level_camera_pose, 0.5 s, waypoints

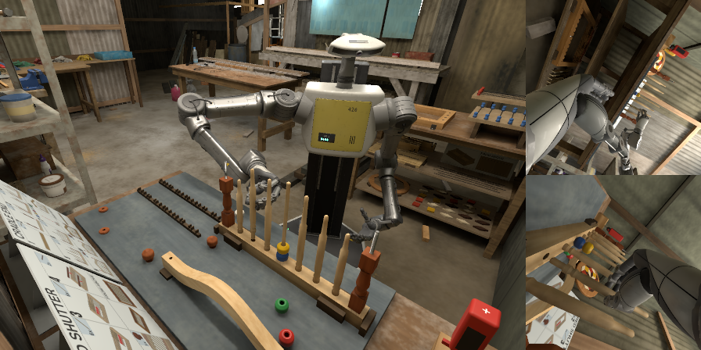R -11 453 647, -41 -1 -91, 91 -5 -41, 13, tips 15 31 135, 26 59 136, 6 60 135, -11 46 60. L 431 760 949, -61 -77 -20, 38 -50 78, 104, tips 9 10 133, 25 -112 135, 6 -113 135, -11 -113 131. Base. Camera 1395, 1 49 87, 100 -2 0
R497613412459499409591495459013t500500500i500500500m500500500r500500500 L608690487439423480538450578104t500500500i500500500m500500500r500500500 B500500500

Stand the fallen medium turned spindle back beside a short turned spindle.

R498615412459499409591497459000t501520494i497491496m500491495
